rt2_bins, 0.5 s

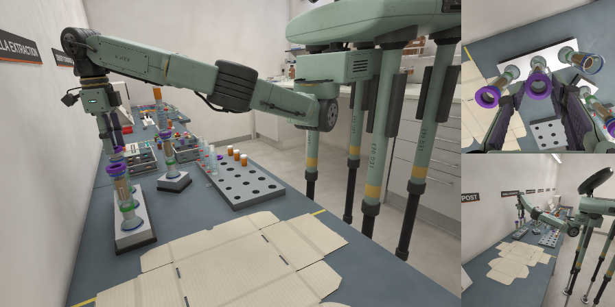R 822 -103 1021, 0 0 -100, -28 -96 0, 42. Base. Camera 758 586 1200, -34 -87 -36, -91 40 -8

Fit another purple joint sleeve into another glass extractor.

0 128 128 119 128 128 128 172 128 128 128
